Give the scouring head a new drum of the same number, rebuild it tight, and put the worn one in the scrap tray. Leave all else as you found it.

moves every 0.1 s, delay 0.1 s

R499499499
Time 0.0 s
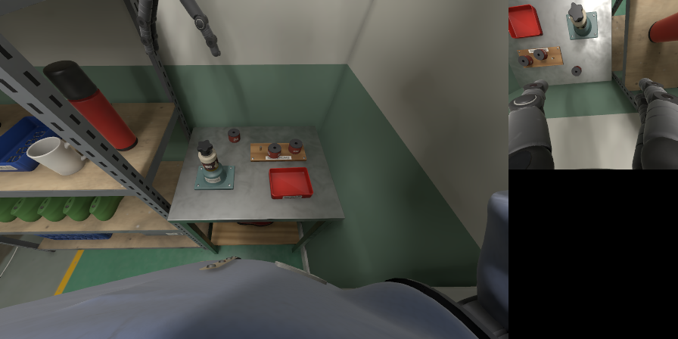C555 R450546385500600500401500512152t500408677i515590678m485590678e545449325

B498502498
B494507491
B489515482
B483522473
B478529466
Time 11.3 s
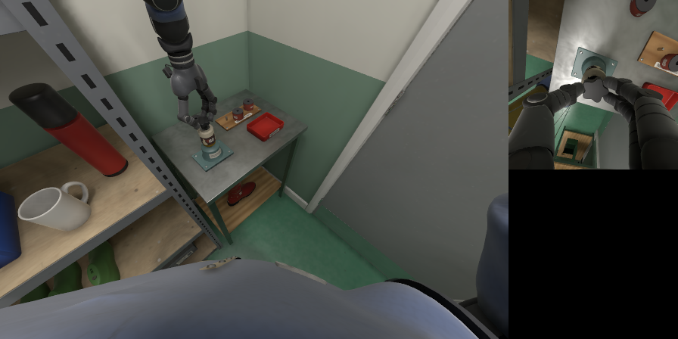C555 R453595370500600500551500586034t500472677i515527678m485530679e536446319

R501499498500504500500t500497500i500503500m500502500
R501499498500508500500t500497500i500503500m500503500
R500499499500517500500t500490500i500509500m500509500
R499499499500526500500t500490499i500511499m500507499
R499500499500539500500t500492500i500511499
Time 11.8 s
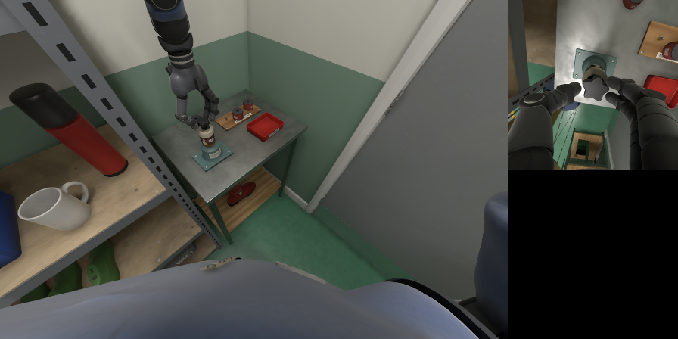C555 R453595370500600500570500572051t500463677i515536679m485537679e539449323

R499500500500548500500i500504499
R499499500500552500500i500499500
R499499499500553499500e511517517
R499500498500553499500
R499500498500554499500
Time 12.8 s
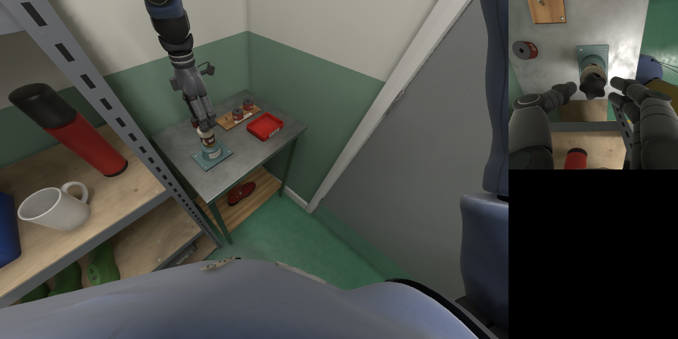C555 R453595370499600500547500412057t500460677i515539678m485539678e552467341

R499499499500548499500e505516512
R500499500500546500500e503510508
R499500499500547500500e502508506
R499500498500550500500
R499500498500551499500
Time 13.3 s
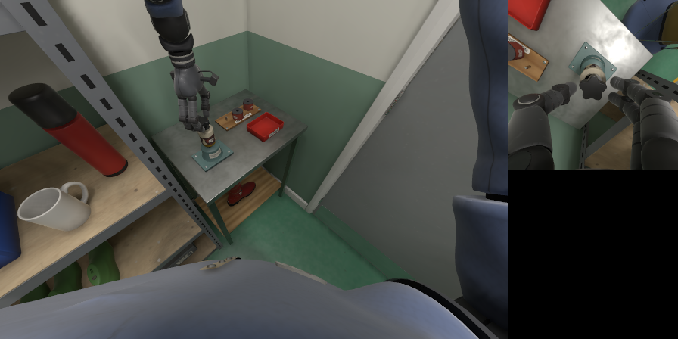C555 R453595370499600500462500408057t500460677i515539678m485539678e555474346

R500499499500551499500e504518511
R500499499500552499500
R499499499501551500500
R499500499501551500500e504517510
R499499499500551500500
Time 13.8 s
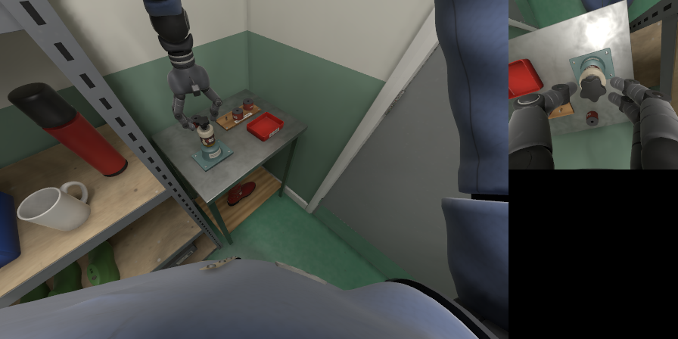C555 R453595370500600500403500475057t500460677i515539678m485539678e558482351

R499499498500551500500
R499500498500551500500e502517509
R499500499500551500500e501512506
R499499499500546500500e498496498
R499499498500537500500e495479489
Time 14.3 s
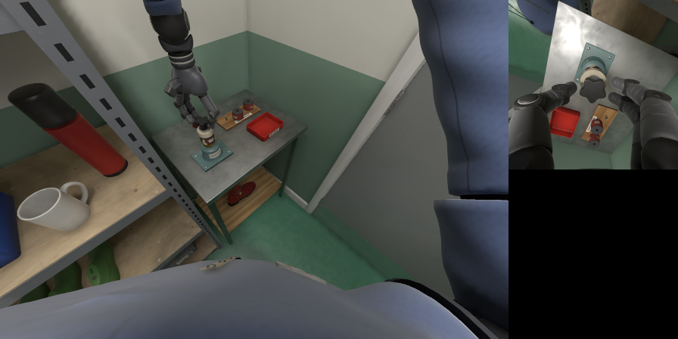C555 R453596370500600500421500561057t500460677i515539678m485539678e559487353

R499498498500522500500e495480489
R499498499500509500500
hold
hold
hold
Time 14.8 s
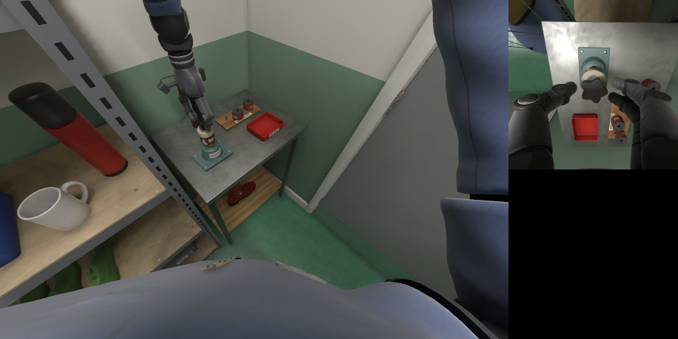C555 R453595370500600500434500576057t500460677i515539678m485539678e558482351

hold
Rt500505500i500495500m500495500
hold
Rt500505500i500495500
Rt500505500i500495500m500496500
Rt500506500i500495500m500496500
